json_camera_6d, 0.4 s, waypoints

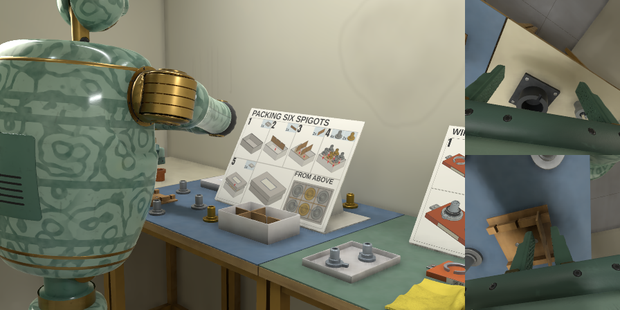R -252 101 1727, 0 98 19, -75 13 -64, 26. L -446 21 1864, 1 98 18, -86 -8 50, 110. Base. Camera 471, 0 -98 -19
{"right": {"position": [-0.252, 0.101, 1.727], "rotation": [0.657, 0.140, -0.741, -0.754, 0.127, -0.644], "gripper": 0.026}, "left": {"position": [-0.446, 0.021, 1.864], "rotation": [-0.505, 0.165, -0.847, -0.863, -0.084, 0.498], "gripper": 0.110}, "base": [0.000, 0.000, 0.000]}

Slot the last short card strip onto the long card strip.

{"right": {"position": [-0.252, 0.102, 1.728], "rotation": [0.657, 0.141, -0.741, -0.754, 0.128, -0.644], "gripper": 0.000}, "left": {"position": [-0.445, 0.022, 1.864], "rotation": [-0.511, 0.164, -0.844, -0.860, -0.096, 0.502], "gripper": 0.110}, "base": [0.000, 0.000, 0.000]}
